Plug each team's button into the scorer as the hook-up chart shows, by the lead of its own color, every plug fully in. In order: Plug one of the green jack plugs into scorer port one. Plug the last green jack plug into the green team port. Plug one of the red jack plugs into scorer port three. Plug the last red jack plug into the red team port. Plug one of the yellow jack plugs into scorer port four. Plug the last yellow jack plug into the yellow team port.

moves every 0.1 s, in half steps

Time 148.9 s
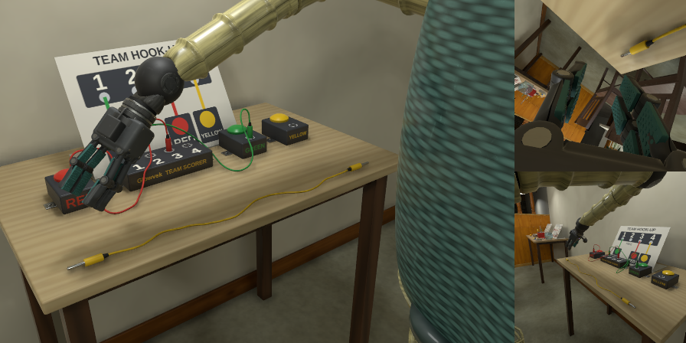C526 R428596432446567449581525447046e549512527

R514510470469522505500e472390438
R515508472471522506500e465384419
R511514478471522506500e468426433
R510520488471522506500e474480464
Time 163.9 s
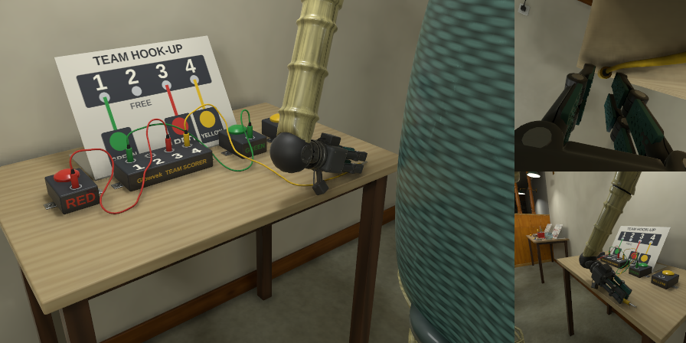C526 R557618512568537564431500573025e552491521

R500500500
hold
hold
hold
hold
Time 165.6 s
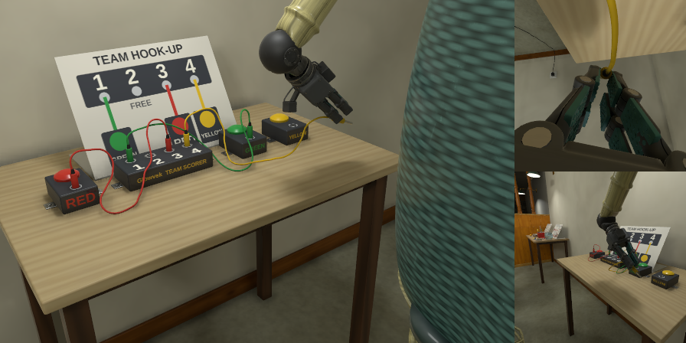C526 R548589522560569541472470591013e589462526

R477476534504524529500e566490518
R478486536504524529500e558496517
R478490536502522530500e558498517
R478490536503522532500e560500516
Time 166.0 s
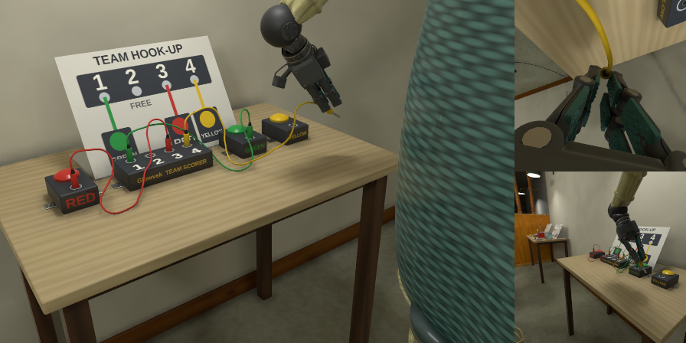C526 R543586530549581532496465594013e602461530

R479492538503522532500e558502515
R479492538503522532500e558504515
R480492535502522530500e557506513
R482492534502524530500e557508513
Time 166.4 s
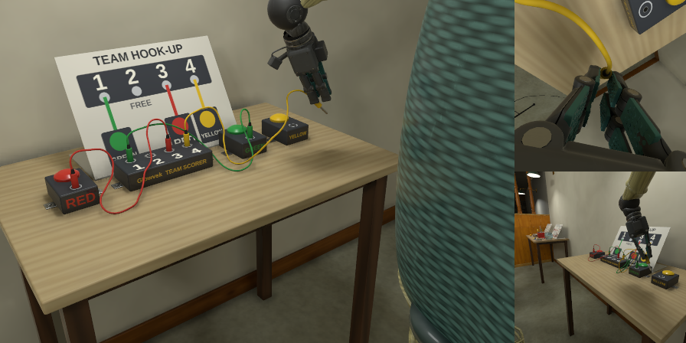C526 R539584538535590527520465591013e614462533

R483494536503524532500e554510513
R482496534503522532500e554510513
R484496533503522532500e553512511
R483496532504522529500e548512511
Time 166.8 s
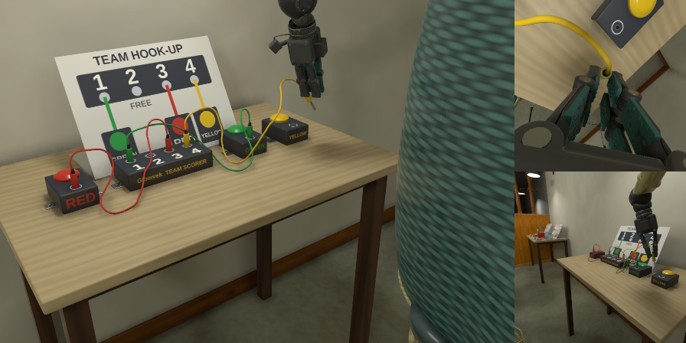C526 R535583546517595524544470585013e626464536

R483496532502524530500
R483498532503524532500
R483500532503522532500
R484500531503522532500
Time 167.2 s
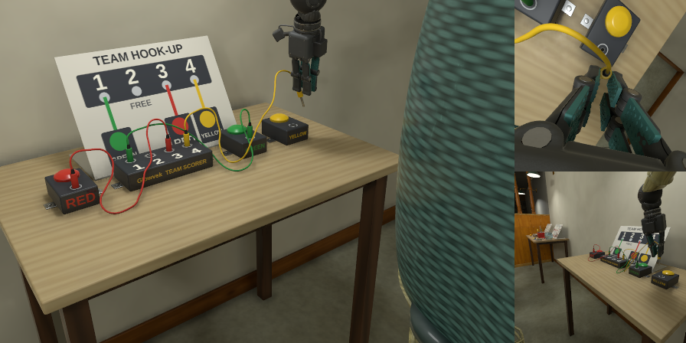C526 R531583553499597525563481575013e635467538

R485506528504522529500e540520511
R488514524504522529500
R491528518503520528500
R495534512501516524500
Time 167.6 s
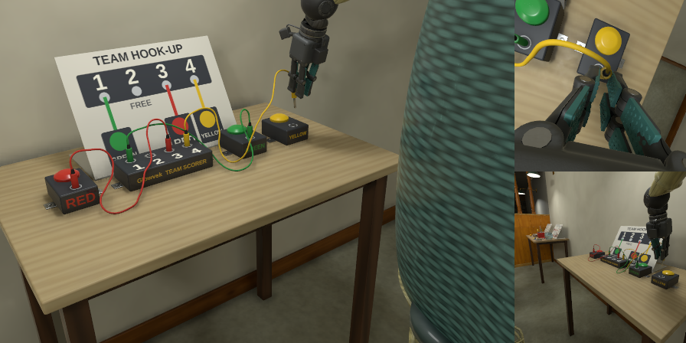C526 R529587558483594528577495564013e642471540

R498530505502512517500
R500520504502508512500
R500510500501504506500
hold
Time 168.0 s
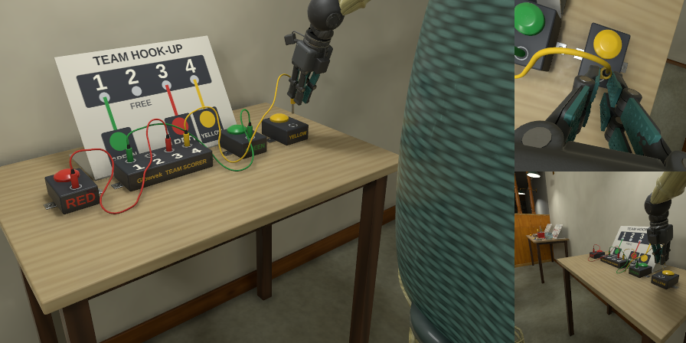C526 R529591559478593530580500559013e644474542

R499500498
hold
hold
R500506500
R500512500
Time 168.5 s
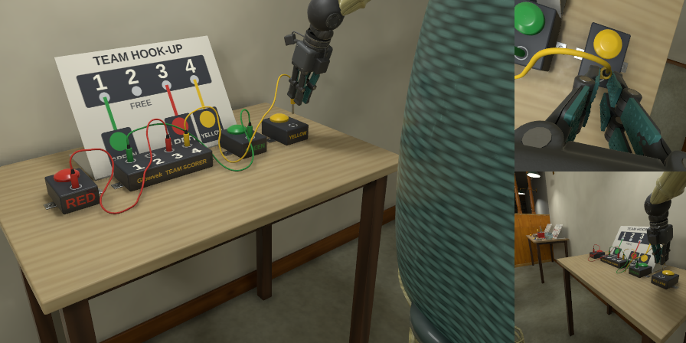C526 R529592559478593530580500560013e644474542

R500518500
R500522500
R501526502e498518510
R501524502
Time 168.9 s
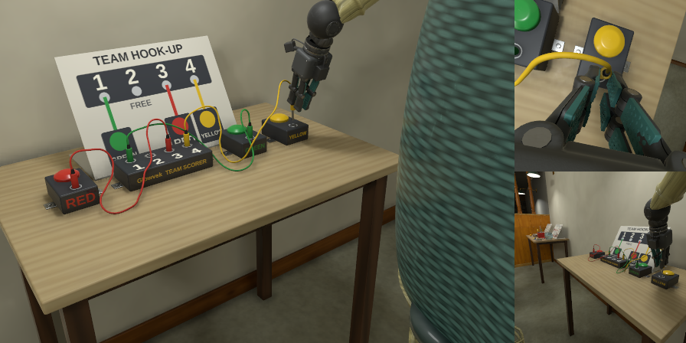C526 R529596559478593530580500560013e642477543

R500524500
R499522498501500502500
R499522498
R500524500
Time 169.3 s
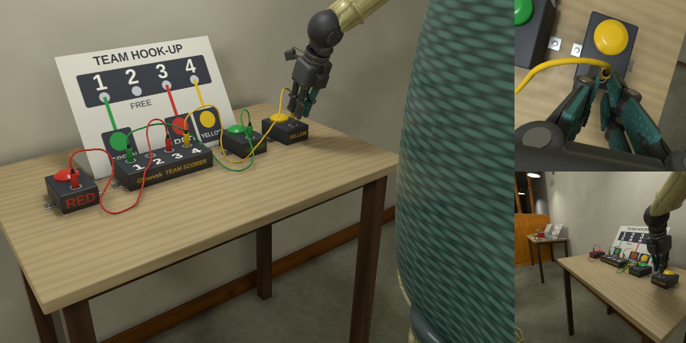C526 R529601559477593530580500559013e641479545

R500526500
R500530500
R500532500
R500538500
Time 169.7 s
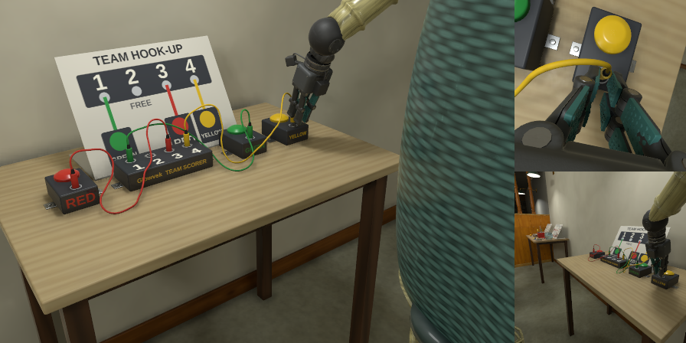C526 R529605559476592532580500559013e639481546

R500538500
R500526500
R500524500
R500522500
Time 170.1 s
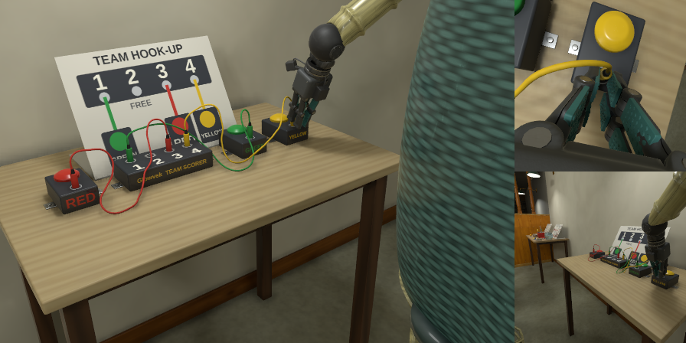C526 R529608559476591533580500559013e638482546

R500512500e500510504
R500500500
R500498500
hold
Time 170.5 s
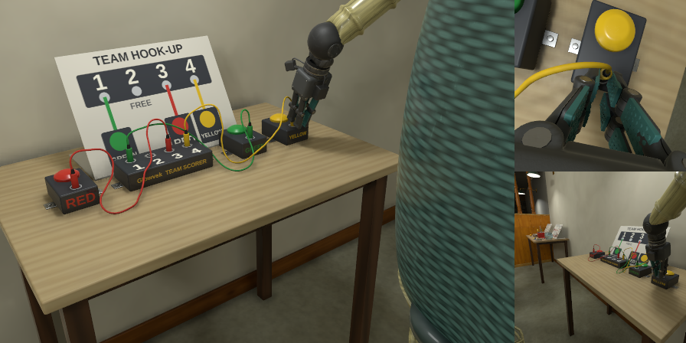C526 R529608559477592530580500560013e639483546

hold
R499498498499500498523
hold
hold
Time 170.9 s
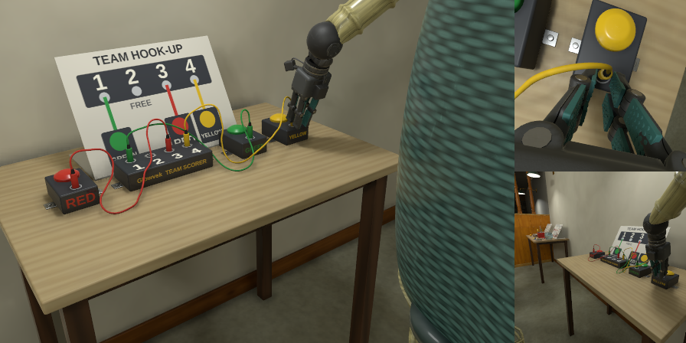C526 R529608559478593530580500560019e638482546

R500500500
hold
hold
R503494496
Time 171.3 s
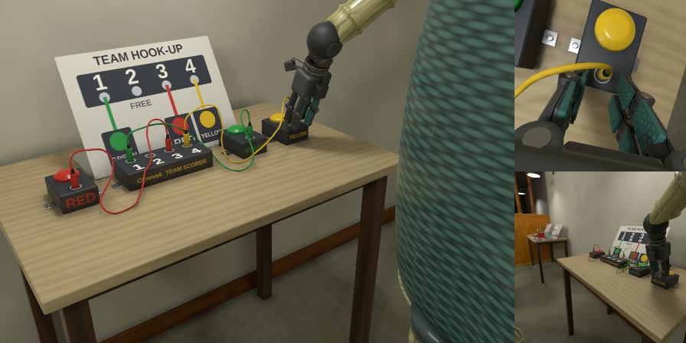C526 R529608559478593530580500560036e638482546

R506484490
R514468479500500500534
R522448468
R527430461e551464476
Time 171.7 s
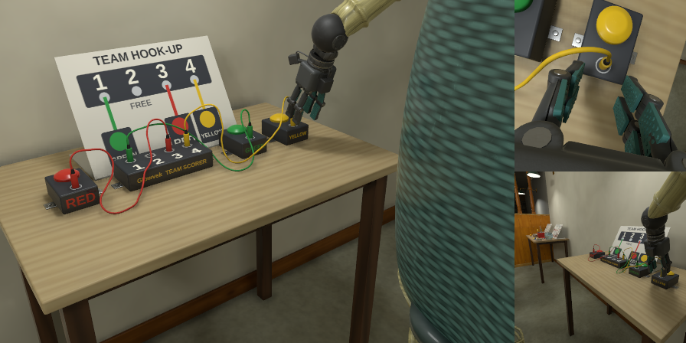C526 R532601555478593530580500560062e643478544

R528420458500500500500e558464472
R526420464
R524424467
R519436472
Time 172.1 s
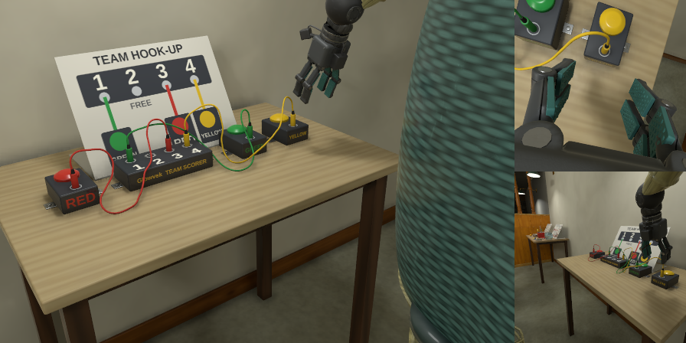C526 R538584547477592530580500560070e655470537

R512454480
R506474490e516494492
hold
hold
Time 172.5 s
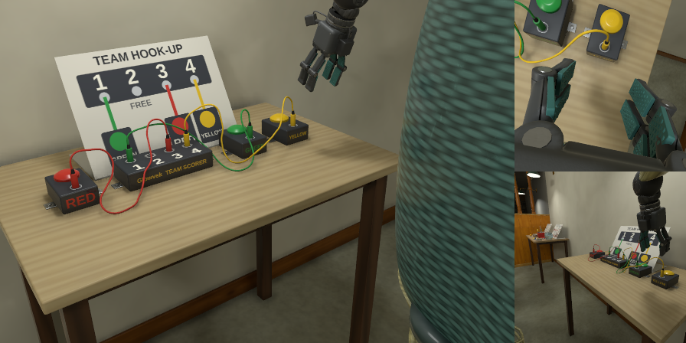C526 R540578545477593530580500560070e659468535

R499500498
hold
hold
hold
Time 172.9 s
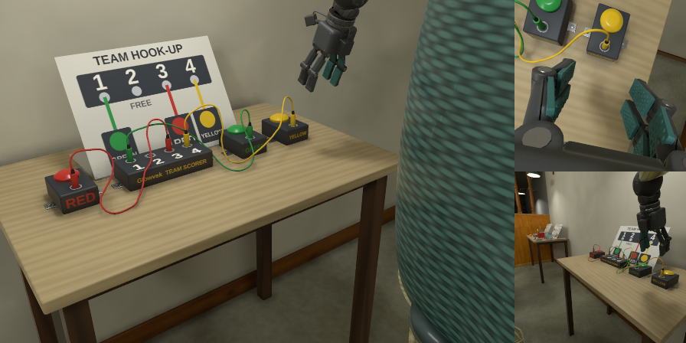C526 R540578544478593530580500560070e659468535

hold
hold
hold
hold
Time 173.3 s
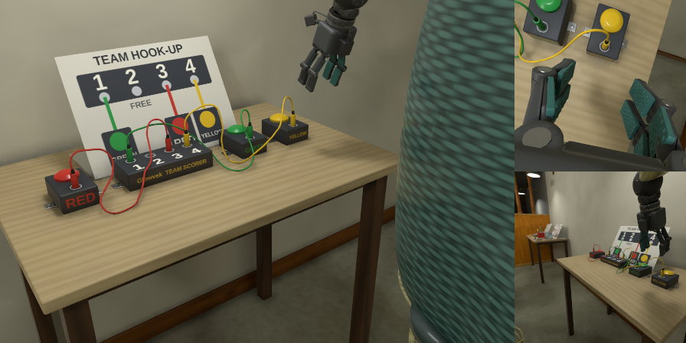C526 R540578544478593530580500560070e659468535

hold
hold
hold
hold
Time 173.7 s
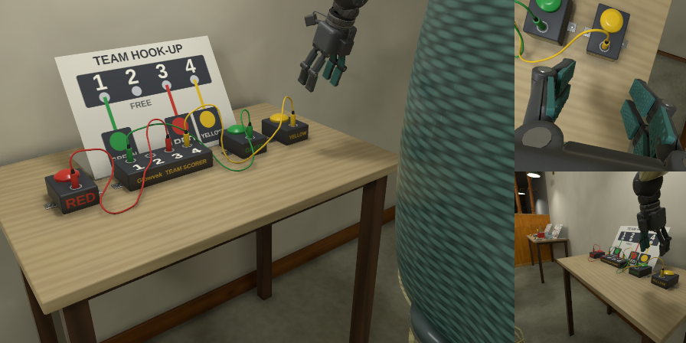C526 R540578544478593530580500560070e659468535

done
